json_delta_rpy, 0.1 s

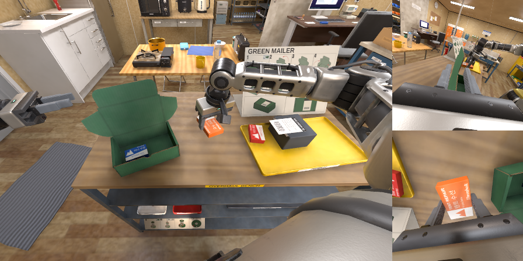R 455 -239 950, 19 1 -98, -1 100 1, 59. L 591 157 1079, 0 -100 0, -99 0 11, 30. Base. Head -24 47. Camera 113 -33 1336, 62 -28 -73, -41 -91 0

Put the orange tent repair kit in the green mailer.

{"right": {"position": {"x": 5.7, "y": 22.4, "z": -0.1}, "grip": 0.45}}
